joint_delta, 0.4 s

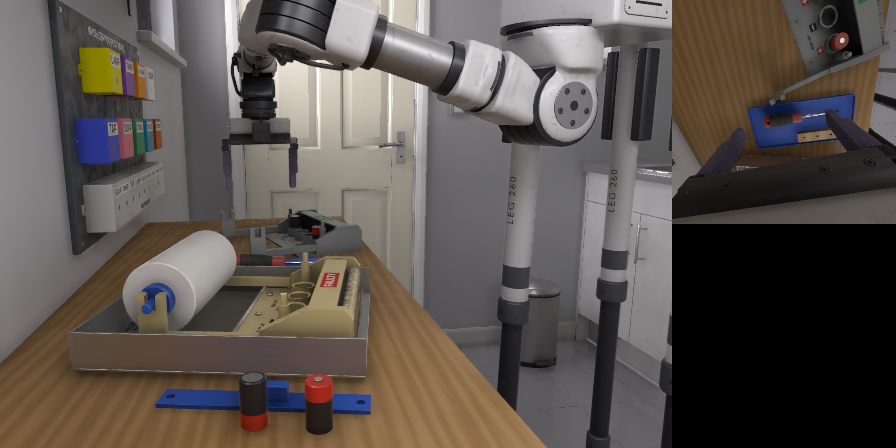R joints 8 108 92 99 73 85 -2, 504 -439 161, 0 -1 -100, -97 25 0, 110. Torso joints 673. Base. Camera 861 564 278, -45 -87 -19, -89 46 -1

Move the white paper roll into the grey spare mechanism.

R355492478557505509636500 B500500500
